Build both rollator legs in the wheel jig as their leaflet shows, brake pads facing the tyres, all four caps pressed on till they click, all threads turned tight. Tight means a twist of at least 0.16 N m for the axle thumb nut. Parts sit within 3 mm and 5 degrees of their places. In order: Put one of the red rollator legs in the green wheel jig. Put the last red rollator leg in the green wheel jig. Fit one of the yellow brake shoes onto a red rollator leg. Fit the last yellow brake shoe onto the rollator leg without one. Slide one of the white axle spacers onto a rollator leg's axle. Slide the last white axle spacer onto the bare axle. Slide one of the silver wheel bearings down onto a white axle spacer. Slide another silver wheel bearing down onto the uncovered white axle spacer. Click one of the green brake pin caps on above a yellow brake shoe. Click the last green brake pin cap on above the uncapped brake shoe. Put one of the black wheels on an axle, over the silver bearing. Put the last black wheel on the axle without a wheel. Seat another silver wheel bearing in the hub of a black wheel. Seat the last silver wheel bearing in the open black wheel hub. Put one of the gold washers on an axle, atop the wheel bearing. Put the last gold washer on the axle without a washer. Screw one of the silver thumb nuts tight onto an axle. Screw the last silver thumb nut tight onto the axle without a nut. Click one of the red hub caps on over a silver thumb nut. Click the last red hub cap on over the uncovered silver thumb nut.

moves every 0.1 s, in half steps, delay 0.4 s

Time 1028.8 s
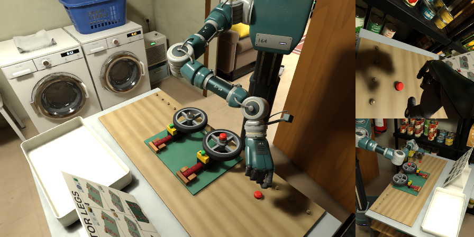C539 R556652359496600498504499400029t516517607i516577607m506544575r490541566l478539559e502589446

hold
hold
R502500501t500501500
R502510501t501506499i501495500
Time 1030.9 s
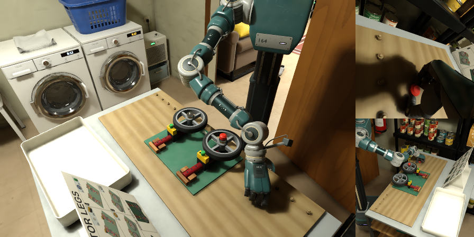C539 R558671356500600500498500400018t516518606i518559608m506544575r490541566l478539559e509599444

Rt501513497i502490493
Rt501512497i502489493m500500497l501500497
Ri502486491m500500497r500500497
Rm500500497l501500498
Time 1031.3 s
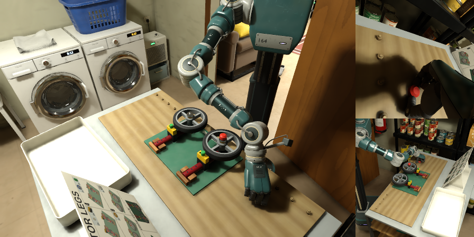C539 R558671356500600500498500400016t516518606i519555608m506544574r490541566l478539559e509599444

Rt501506495m500500497r500500497l500500498
Rm500500497r499500497l500500498
R502492501
R502476501i500484490m500500497r500501497l500501498
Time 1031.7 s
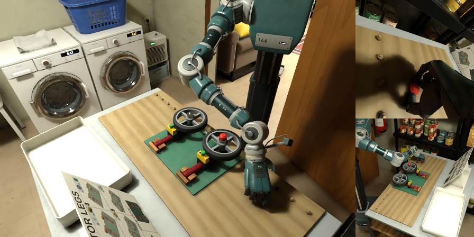C539 R558670356500600500498500400012t516525608i521560610m507544571r491541563l479539556e509599444

R500454506e482474501
R494436514m500500497r500501498l500501498e470464504
R485424529e457460516
R476420546e445460532
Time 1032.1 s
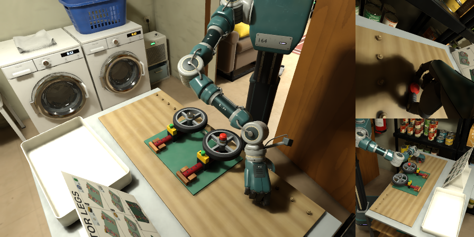C539 R558670356500600500498500400011t516526608i521560610m507544567r490540559l479539554e509598444

R466424562m500501499r500501499l500501499e436460547
R456434573e433464558
R453448582e434468569
R450456587e437472578
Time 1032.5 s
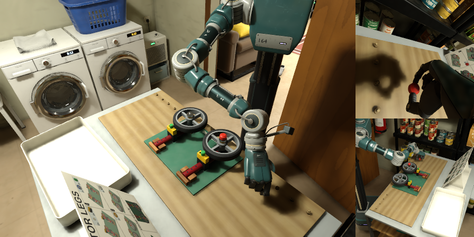C539 R556658359500600500498500400011t516526608i520560610m507544564r490541557l478541552e503592446

R448464589e443474585
R448470589e447474592
R447476592e452476601
R447482592e459476605
